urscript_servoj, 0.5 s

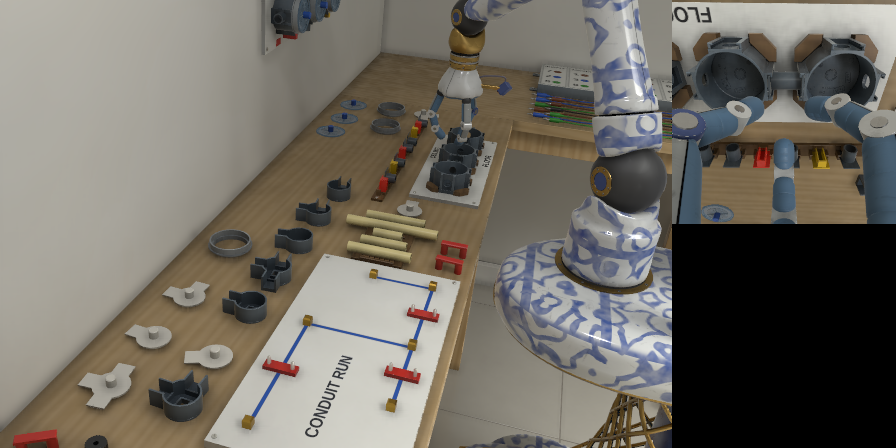R joints 54 22 10 101 -5 57 -102, 371 -326 103, 0 -1 -100, 50 86 -1, 36, tips 0 -26 146, 23 14 147, -22 13 146. Torso joints 490. Base. Camera 236 1103 655, 23 -84 -49, -96 -29 5
servoj([0.9392, 0.3860, 0.1682, 1.7625, -0.0830, 0.9988, -1.7815])
rq_move(190)
set_thumb([0.000, -0.026, 0.146])
set_index([0.023, 0.014, 0.147])
set_middle([-0.022, 0.013, 0.146])
set_torso([0.490])
set_base([0.000, 0.000, 0.0000])

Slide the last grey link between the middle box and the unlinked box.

servoj([0.9401, 0.3702, 0.1696, 1.7434, -0.0792, 1.0360, -1.7856])
rq_move(189)
set_thumb([0.000, -0.027, 0.146])
set_index([0.023, 0.013, 0.146])
